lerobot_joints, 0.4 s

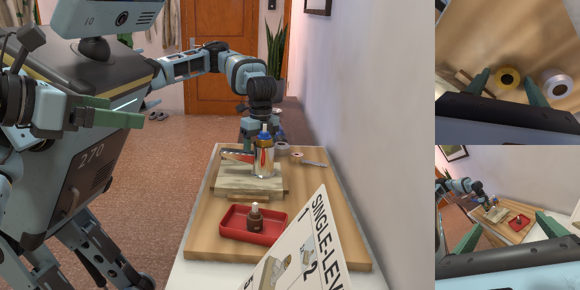R joints 58 48 37 144 -69 89 11, 329 -263 325, 56 78 -29, 81 -58 1, 110. L joints 136 60 -114 116 95 -79 8, 454 300 43, -1 0 -100, 72 70 -1, 71. Torso joints 389. Base. Camera 621 -723 470, -26 90 -36, 96 28 -1
{"right_j1.pos": 57.7, "right_j2.pos": 48.0, "right_j3.pos": 37.3, "right_j4.pos": 143.6, "right_j5.pos": -69.1, "right_j6.pos": 89.2, "right_j7.pos": 11.1, "right_grip.pos": 100, "left_j1.pos": 136.1, "left_j2.pos": 60.0, "left_j3.pos": -113.6, "left_j4.pos": 116.0, "left_j5.pos": 95.0, "left_j6.pos": -79.1, "left_j7.pos": 7.8, "left_grip.pos": 65, "t1.pos": 389.3, "forward.pos": 0.0, "left.pos": 0.0, "turn_left.pos": 0.0}

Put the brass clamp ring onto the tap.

{"right_j1.pos": 57.7, "right_j2.pos": 48.0, "right_j3.pos": 37.3, "right_j4.pos": 143.6, "right_j5.pos": -69.1, "right_j6.pos": 89.2, "right_j7.pos": 11.1, "right_grip.pos": 100, "left_j1.pos": 135.6, "left_j2.pos": 60.0, "left_j3.pos": -113.7, "left_j4.pos": 116.0, "left_j5.pos": 94.5, "left_j6.pos": -78.6, "left_j7.pos": 7.8, "left_grip.pos": 65, "t1.pos": 389.4, "forward.pos": 0.0, "left.pos": -0.1, "turn_left.pos": 0.0}
